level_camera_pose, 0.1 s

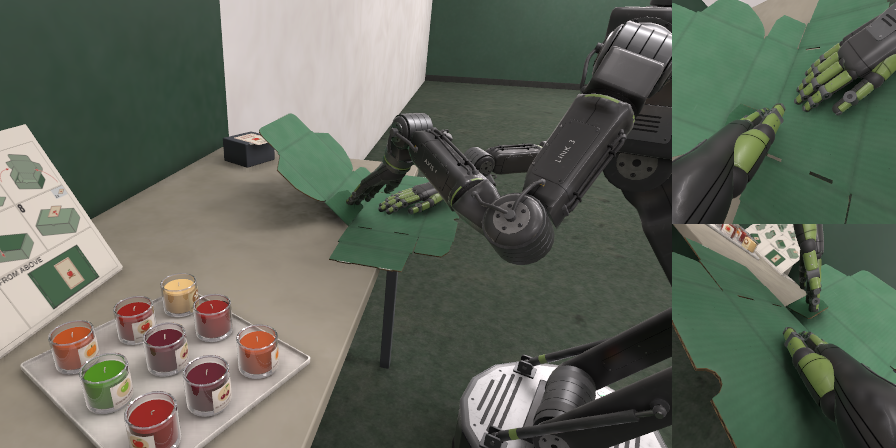R 217 520 1128, -29 95 -13, -92 -32 -25, 30, tips 55 104 74, 27 143 97, 4 154 102, -17 145 98, -40 123 85. L 126 435 989, 9 99 -14, 51 -16 -84, 30, tips 56 -104 75, 27 -144 97, 4 -153 102, -17 -145 97, -39 -121 88. Base. Camera 1257, 1 42 91, 100 -2 0
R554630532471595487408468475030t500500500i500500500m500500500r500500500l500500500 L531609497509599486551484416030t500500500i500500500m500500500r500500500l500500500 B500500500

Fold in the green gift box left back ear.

R556634532479597488406477475015i500499502m502479518r501488511l500499501 L531609499509599487553484417030m500499499r500500501l499498497
